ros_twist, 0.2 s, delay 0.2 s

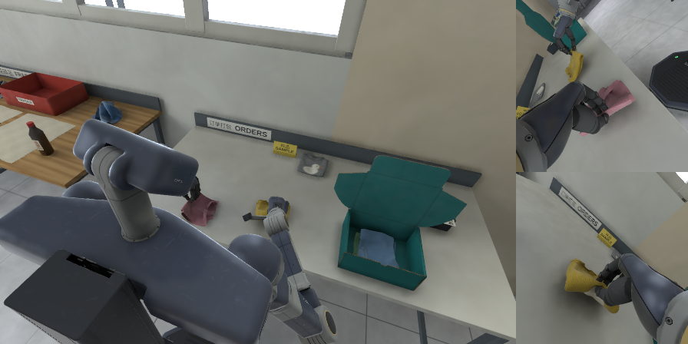R 506 -146 84, 34 8 -94, 91 21 35, 2, tips 15 40 123, 21 57 125, 4 57 125, -13 53 122, -28 55 109. L 459 218 70, 0 -1 -100, 0 100 -1, 1, tips 16 -41 122, 21 -57 125, 4 -57 125, -12 -54 122, -27 -56 109. Base. Camera -185 -298 923, 71 23 -66, 34 -94 4

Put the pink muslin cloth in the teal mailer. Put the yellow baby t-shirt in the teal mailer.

right_twist: {linear: {x: 0.014, y: 0.002, z: 0.075}, angular: {x: -0.05, y: 0.08, z: 0.04}}
right_gripper: {position: 0.000}
right_thumb: {thumb_x: 0.000, thumb_y: 0.000, thumb_z: 0.000}
right_index: {index_x: 0.000, index_y: 0.000, index_z: 0.000}
right_middle: {middle_x: 0.000, middle_y: 0.000, middle_z: 0.000}
right_ring: {ring_x: 0.000, ring_y: 0.000, ring_z: 0.000}
right_little: {little_x: 0.000, little_y: 0.000, little_z: 0.000}
left_twist: {linear: {x: 0.001, y: -0.011, z: 0.065}, angular: {x: -0.11, y: 0.03, z: 0.03}}
left_gripper: {position: 0.000}
left_thumb: {thumb_x: 0.000, thumb_y: 0.000, thumb_z: 0.000}
left_index: {index_x: 0.000, index_y: 0.000, index_z: 0.000}
left_middle: {middle_x: 0.000, middle_y: 0.000, middle_z: 0.000}
left_ring: {ring_x: 0.000, ring_y: 0.000, ring_z: 0.000}
left_little: {little_x: 0.000, little_y: 0.000, little_z: 0.000}
cmd_vel: {linear: {x: 0.000, y: 0.000}, angular: {z: 0.00}}
